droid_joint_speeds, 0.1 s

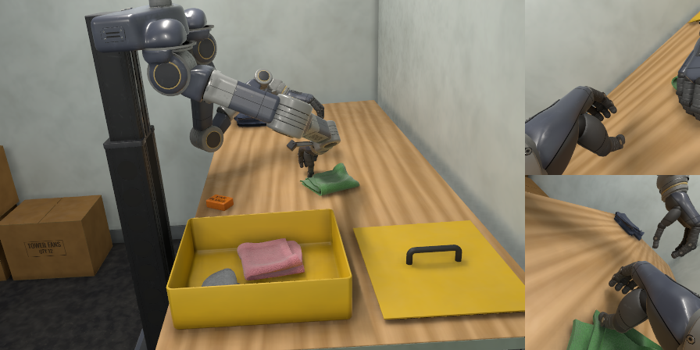R joints 4 65 -107 58 -41 39 93, 412 151 26, -7 26 -96, -25 93 27, 50, tips 15 14 124, 21 79 126, 4 79 125, -13 80 122, -27 81 110. L joints 44 3 -4 113 43 -77 -47, 450 323 140, 33 -8 -94, -92 20 -34, 40, tips 14 -19 124, 21 -75 125, 4 -74 125, -13 -75 122, -28 -77 109. Torso joints 628. Base. Camera 325 -1381 639, -4 93 -38, 100 1 -8

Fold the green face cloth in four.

[0.12, 0.13, -0.02, 0.21, 0.01, -0.02, 0.10, 0.57, 0.000, 0.000, 0.000, 0.000, 0.000, 0.000, 0.000, 0.000, 0.000, 0.000, 0.000, 0.000, 0.000, 0.000, 0.000, 0.04, -0.02, 0.04, -0.07, 0.26, -0.18, -0.29, 0.66, 0.000, 0.000, 0.000, 0.000, 0.000, 0.000, 0.000, 0.000, 0.000, 0.000, 0.000, 0.000, 0.000, 0.000, 0.000, 0.000, 0.000, 0.000, 0.00]
